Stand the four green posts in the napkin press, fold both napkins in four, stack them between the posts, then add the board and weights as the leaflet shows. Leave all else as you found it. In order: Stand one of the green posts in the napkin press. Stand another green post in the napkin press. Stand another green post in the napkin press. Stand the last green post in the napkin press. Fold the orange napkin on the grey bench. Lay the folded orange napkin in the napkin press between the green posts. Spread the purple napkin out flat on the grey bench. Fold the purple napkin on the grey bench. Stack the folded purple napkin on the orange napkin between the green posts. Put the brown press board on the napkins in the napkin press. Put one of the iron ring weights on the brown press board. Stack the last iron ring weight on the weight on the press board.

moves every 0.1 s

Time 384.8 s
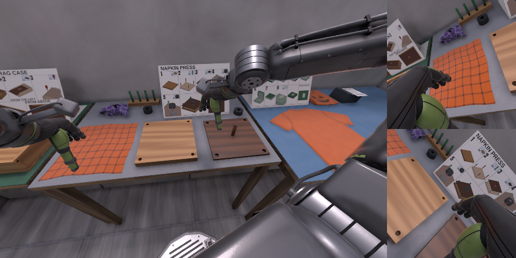C543 R514569345500600499457501590096t515488623i521606624m504606625r487607622l472604602e595501298 L417571311500600499543499410096t515512623i521394624m504394625r487393622l472396602e372546240 E474543

R500501499 L500501499
R501500499
R504499501501501500500
R509496504502503501500
R515494507502504501500
R522492510502505501500
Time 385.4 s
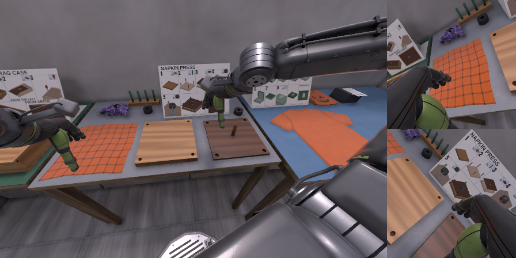C543 R517568347499600501460499592096t515488623i521606624m504606625r487607622l472604602e598503296 L417571311500600499543499410096t515512623i521394624m504394625r487393622l472396602e372546240 E474543

R527491512503506501500
R530491512503508502500e524524490
R532493511503508502500e525529491
R532496510502507502500e524533493
R531499509501507502500e521536495
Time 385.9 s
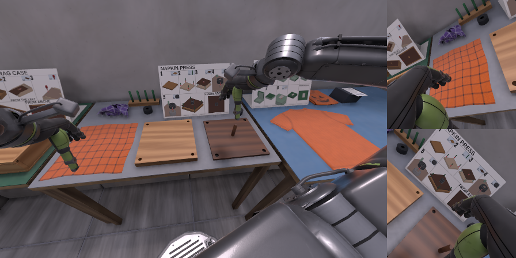C543 R533564354495600506472493596096t515488623i521606624m504606625r487607622l472604602e610518292 L417571311500600499543499410096t515512623i521394624m504394625r487393622l472396602e372546240 E474543

R527502508499506503500e518540499
R522505507498504502500e513541504
R516508506498502502500e508542508
R509510504498500501500e504543512
R501509503498497500500e498538517
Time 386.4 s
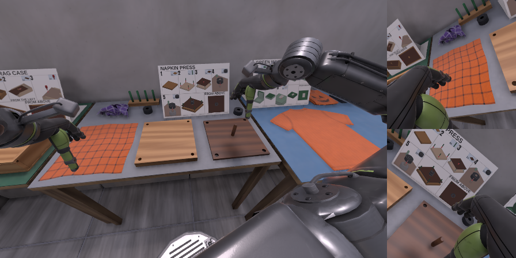C543 R542566358491600504478494597096t515488623i521606624m504606625r487607622l472604602e617541294 L417571311500600499543499410096t515512623i521394624m504394625r487393622l472396602e371546240 E474543

R495509502497495499500e492537521
R490508502498495499500e488533525 Le501498500
R486506501498494498500e484528526 Le501498500
R483502501499493497500e482521527
R482501500500492496500e480516526
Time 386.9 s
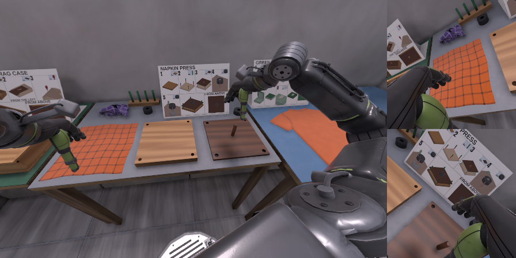C543 R537569359493600499467499594096t515488623i521606624m504606625r487607622l472604602e610556307 L417571311500600499543499410096t515512623i521394624m504394625r487393622l472396602e371546240 E474543

R483499499501493496500e482510522
R485498498501494497500
R488497498501495497500
R491498499
R494499499500498499500
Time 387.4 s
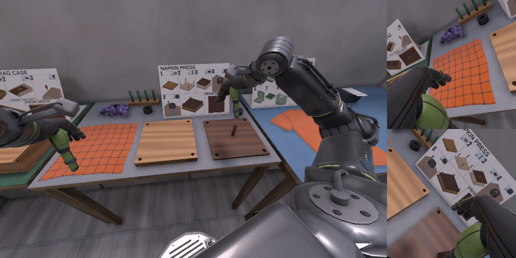C543 R530568359499600500458500591096t515488623i521606624m504606625r487607622l472604602e602560316 L417571311500600499543499410096t515512623i521394624m504394625r487393622l472396602e372546240 E474543

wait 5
R500501498
hold
R500501498
hold
hold
hold
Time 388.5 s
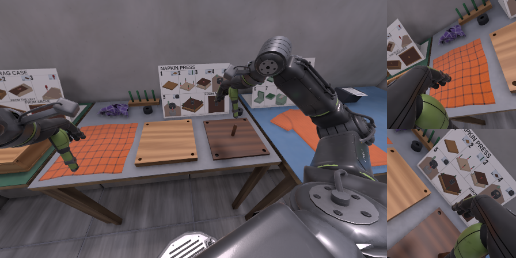C543 R529568359500600500457500590096t515488623i521606624m504606625r487607622l472604602e602560316 L417571311500600499543499410096t515512623i521394624m504394625r487393622l472396602e372546240 E474543

B502501495
B507504485
B513508472
B519511460
B525514449
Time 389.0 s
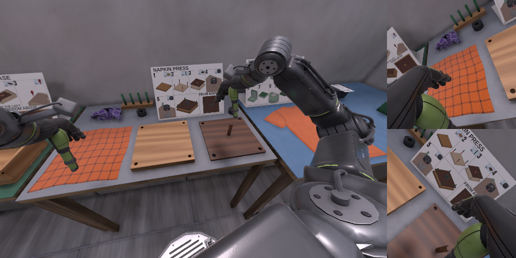C543 R529567359499600500457500590096t515488623i521606624m504606625r487607622l472604602e601560317 L417571311500600499543499410096t515512623i521394624m504394625r487393622l472396602e371546240 E474543

B529516440
B533518432
B535519427
B537520423
B537520422
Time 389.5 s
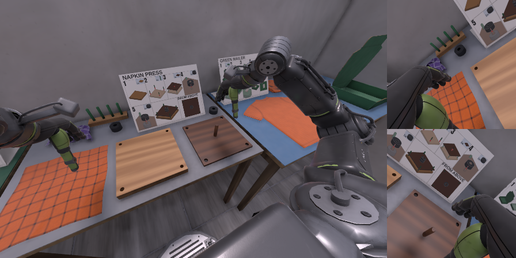C543 R529568359500600500457500590096t515488623i521606624m504606625r487607622l472604602e602560317 L417571311500600499543499410096t515512623i521394624m504394625r487393622l472396602e372546240 E474543

B537519423
R500501499 B535518427
B533518432
B528516440
B524513449
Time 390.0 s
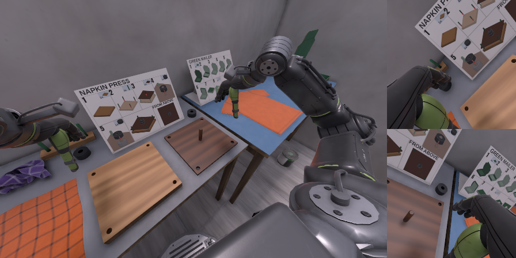C544 R530568359500600500457500590096t515488623i521606624m504606625r487607622l472604602e603560316 L417571310500600499543499410096t515512623i521394624m504394625r487393622l472396602e372546240 E474543

B519511460
B514508472
B508504484
hold
hold
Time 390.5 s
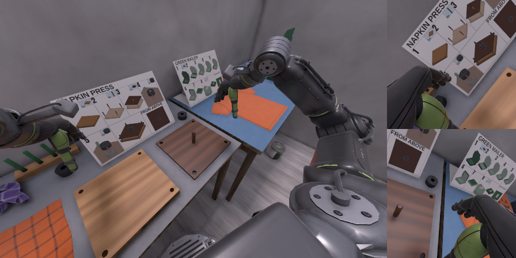C544 R529568359500600500457500590096t515488623i521606624m504606625r487607622l472604602e601561317 L416571311500600499543499410096t515512623i521394624m504394625r487393622l472396602e371546240 E474543

hold
hold
hold
hold
E501500
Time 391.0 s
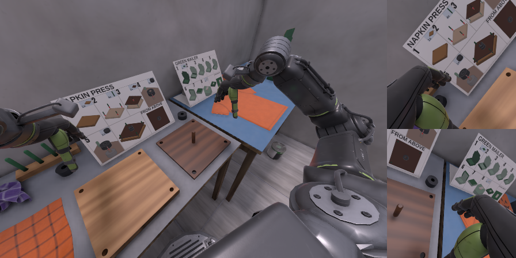C543 R529568359500600500457500590096t515488623i521606624m504606625r487607622l472604602e601561317 L416571311500600499543499410096t515512623i521394624m504394625r487393622l472396602e371546240 E474543

E517503
E545508
E574513
E591516
E585515
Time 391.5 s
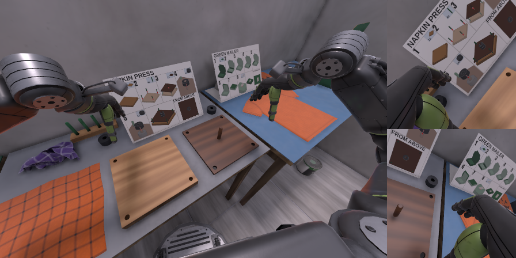C546 R565567345500600500485500599096t515488623i521606624m504606625r487607622l472604602e621560283 L443570332500600499514499401096t515512623i521394624m504394625r487393622l472396602e378545278 E491546

E559510
hold
hold
hold
hold
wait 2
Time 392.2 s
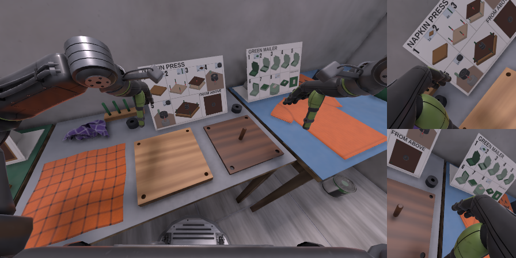C548 R581566334499600500501500600096t515488623i521606624m504606625r487607622l472604602e627559264 L459570340500600499499499400096t515512623i521394624m504394625r487393622l472396602e387545296 E500548

hold
Lr500501500
Li501500500m501500500r500518501l500505503
Li502500500r500547490l503533506
Lm502500500r502563461l507560489
Li502500500r503545449l507558460
Lr502520460l503531454
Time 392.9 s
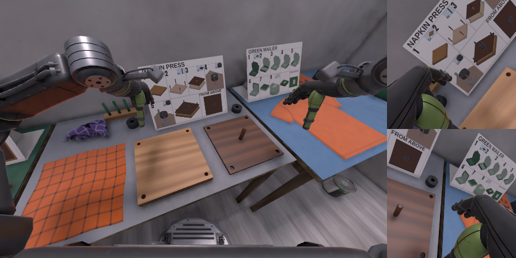C548 R581566334499600500501500600096t515488623i521606624m504606625r487607622l472604602e627559264 L459570340500600499499499400096t515512623i523395624m506394625r489458588l478455592e387545296 E500548

Ll501506468
Lr500501496l500499491
L498502501t500496501i500506501m500505500r500500495l500500496
L491504506t500488501i500515501m500512500r500499495
L480506512500499500500t500489501i500514501m500512500
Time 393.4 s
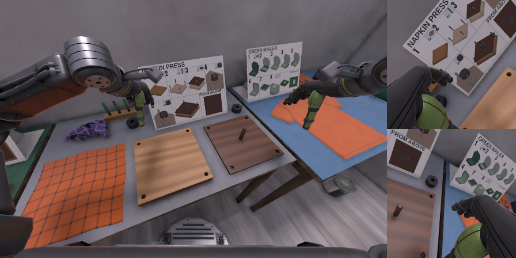C548 R581566334499600500501500600096t515488623i521606624m504606625r487607622l472604602e627559264 L457570341500600499499499400092t515508624i524402626m506399625r490460567l478461560e386545296 E500548

L465509522500497500500t500487500i500511500m500512500
L452512530500497500500t500488500i500511500m500512500
L445515535500497500500t500487500i500511500m500512500
L443515536501496499500t500487500i500511500m500512500
L444515536501496500500t500488500i500512500m500512500
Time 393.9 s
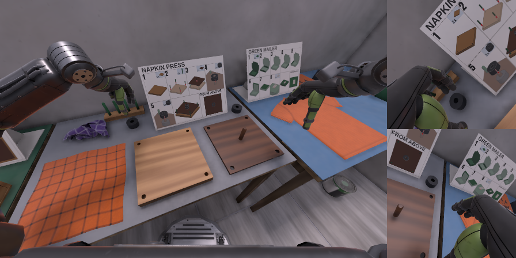C548 R581566334499600500501500600096t515488623i521606624m504606625r487607622l472604602e627559264 L434576357500600499504499400054t515488624i524420626m506418625r490460566l478461560e377551285 E500548

L444515536501496500500t500490500i500507500m500512500e493502490
L444516536501496500500t500492500i500506500m500505500
L444515536501496500500t500498500i500503500m500505500
L444515536500496500500t500497500
L445515536501497500500t500494499i499505499m500505499l501500499
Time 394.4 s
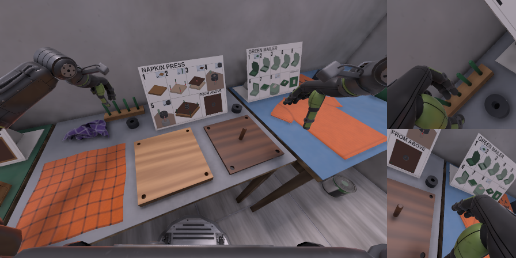C548 R581566334499600500501500600096t515488623i521606624m504606625r487607622l472604602e627559264 L404583376500600499512499401033t515478624i524430626m506430625r490460566l478461560e376553284 E500548

L448515534501497500500t500498500i500501500m500501500l501500500
L453513531501497500500
L466510524501497500500
L479507516i500499500
L490504508
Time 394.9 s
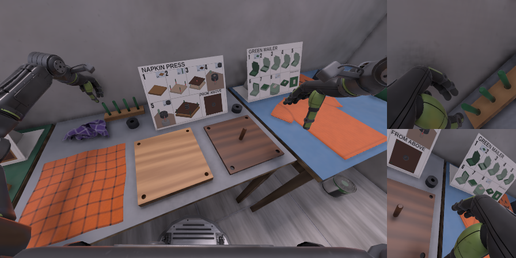C548 R581566334500600500501500600096t515488623i521606624m504606625r487607622l472604602e627559264 L383589389501600500516499401030t515476624i524431626m506431625r490460566l479461560e382554291 E500548

hold
hold
hold
hold
L499502501
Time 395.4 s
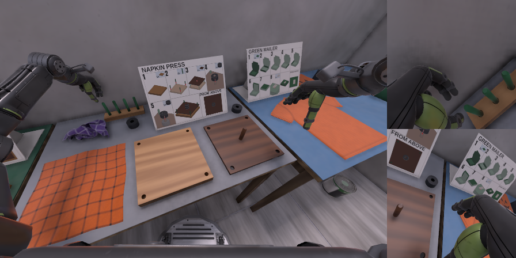C548 R581566334500600500501500600096t515488623i521606624m504606625r487607622l472604602e627559264 L382589390500600500516500401030t515476624i524431626m506431625r490460566l479461560e382555291 E500548

L498503501
hold
hold
hold
L504507498
L507514496e495500493
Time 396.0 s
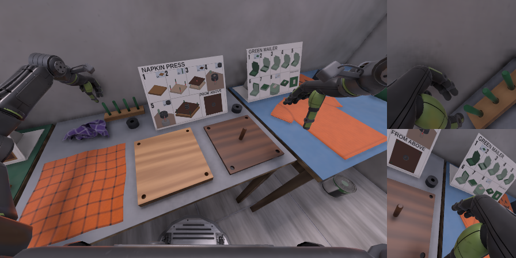C548 R581566334499600500501500600096t515488623i521606624m504606625r487607622l472604602e627559264 L383590390500600500516500401030t515476624i524431626m506431625r490460566l479461560e382555291 E500548

L505519496e496503496
L502519498t500495500i500506500m500505500e498505497
L501519500
L499516500t500495500i500506500m500505500
L499509500t500495500i500506500m500505500
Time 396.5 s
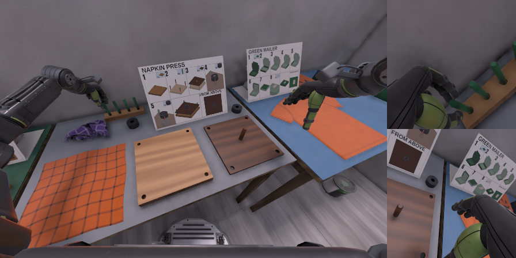C548 R581567334499600500501500600096t515488623i521606624m504606625r487607622l472604602e627559264 L384599389500600500516500401020t515471624i524436626m506436625r490460566l479461560e381558289 E500548

L499504500t500496500i500506500m500505500
Lt500496500i500506500m500505500
Lt500496500i500504500m500505500
Lt500495500
L499499500t500499500m500501500
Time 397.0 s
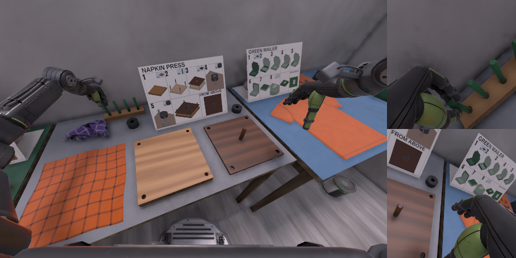C548 R581567334499600500501500600096t515488623i521606624m504606625r487607622l472604602e627559264 L384600389500600500516500401009t515466625i524443626m506442626r490460566l479461560e381558289 E500548

L499489500t500495498i499504498m500503498r500500499l500500499
L501478499t500490496i499506498m500505497r500500497l500500498
L511477495t501486495i499507497m500507496l501500497
L524482489t501489496i499505498m500505497r500500497
L541489481t500492498i499504499m500505498r500500497l501499497
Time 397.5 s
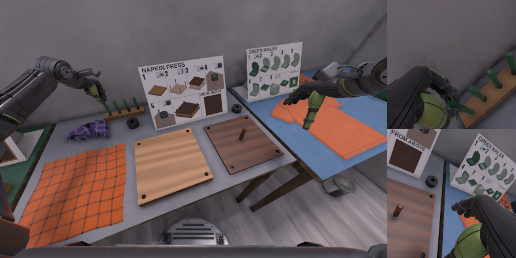C548 R581567334499600500501500600096t515488623i521606624m504606625r487607622l472604602e627559264 L390591387500600500516500401005t516464624i524445625m506443625r490460563l479461557e380555288 E500548

L554494475t500490497i499504499
L561498473t501489497i499506499m500506498r500500497l500500498e497497496
L562499474499500500500t501487496i499506498m499507497r500500497l500500498e501495502
L562499476l500500498
L564500479r500499497l500499498
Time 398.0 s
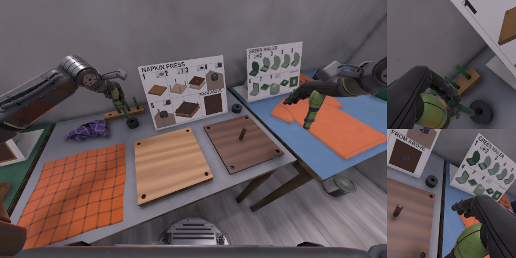C548 R581566334500600500501500600096t515488623i521606624m504606625r487607622l472604602e627559264 L418587374500600501516501401005t516464624i524446625m506443625r490460559l479461554e379554288 E500548

L565500484
L565501487
L565501489r500499499l500499499e533496533
L566502490e537495533
L566502490e543497533
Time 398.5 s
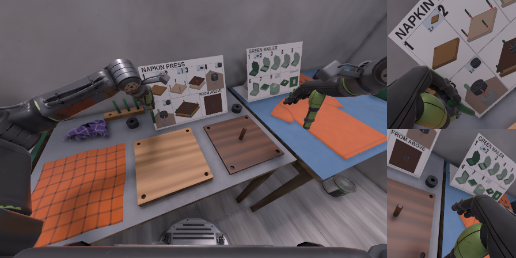C548 R581566334500600500501500600096t515488623i521606624m504606625r487607622l472604602e627559264 L457587365500600500516500401004t516463624i524446625m505443625r490459557l478459551e394554303 E500548

L565502490r499499499l500499499e547497531
L561502490e548497527
L555501491t500490497r500499499e546495522
L540501494t501489496e537497515
L524501496t500490497r500499500e525497509
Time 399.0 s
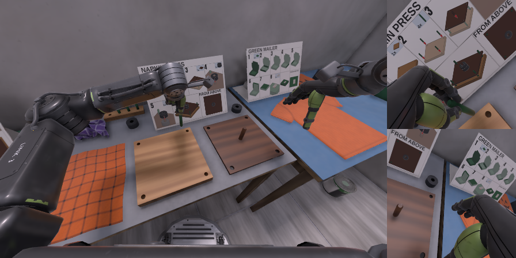C548 R581566334499600500501500600096t515488623i521606624m504606625r487607622l472604602e627559264 L487587360499600500516500401004t516464624i524446625m505443625r490458556l478458551e416553315 E500548

L510501498t500491497i498504498m500506497
Lt500493498i499503499
hold
hold
hold
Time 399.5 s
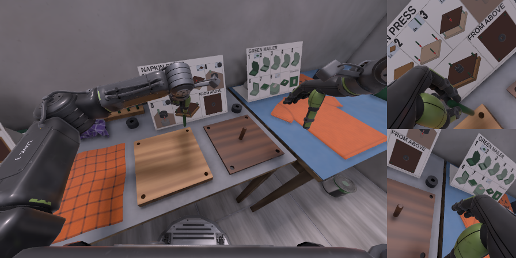C548 R581566334500600500501500600096t515488623i521606624m504606625r487607622l472604602e627559265 L490587359500600500516500401005t515464624i524446625m505443625r490457556l478458551e419552316 E500548

hold
L501505498501500499500
L503508497
L504510496501500498500
L504510496502500498500
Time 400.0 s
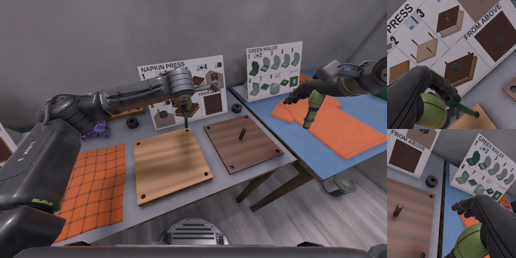C548 R581566334499600500501500600096t515488623i521606624m504606625r487607622l472604602e627559265 L492590358502600502516501401005t515464624i524446625m505443625r490457556l478458551e419554316 E500548

L502510498
L500510500
L499511500
L499511500
L499510500
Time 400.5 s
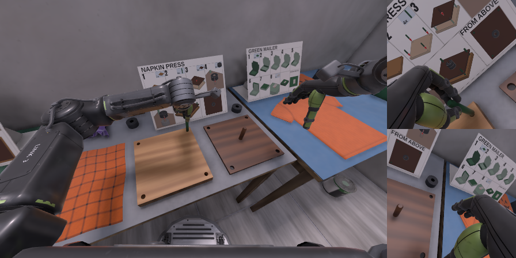C548 R581566334499600500501500600096t515488623i521606624m504606625r487607622l472604602e627559265 L492595358502600503516502401005t515464624i524446625m505443625r490457556l478458551e419557316 E500548

L499510500
L499511500
L499511500
L499507500
L499503500
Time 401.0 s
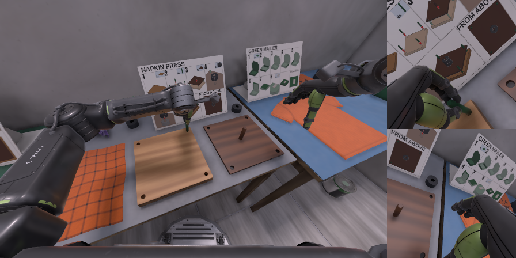C548 R581566334499600500501500600096t515488623i521606624m504606625r487607622l472604602e627559265 L492599358502600503516502401005t515464624i524446625m505443625r490457556l478458551e419560316 E500548

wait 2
Lt500496499i499502499m500503499
Lt500499500i500501500m500501500
Lt500502500i500498500m500498500
L499500500t500504500i500496500m500496500
Lt500511500i500486500m500489500r500501502l500501501
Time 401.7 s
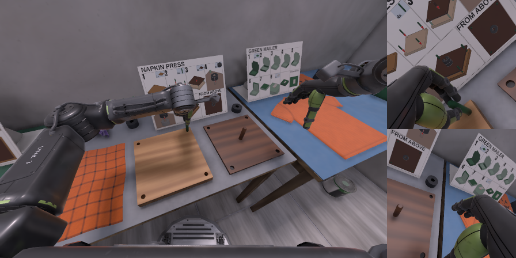C548 R581566334499600500501500600096t515488623i521606624m504606625r487607622l472604602e627559265 L492599358502600503516502401011t515467624i524443625m505440625r490457556l478458551e419560316 E500548

Lt500512500i500484500m500488500r500500504l501503503
Lt500507500i500489500m501492500r500501504l500501504
Li500497500m501498500r500502506l500501503
Lr500502505l501501506
Lr500501504
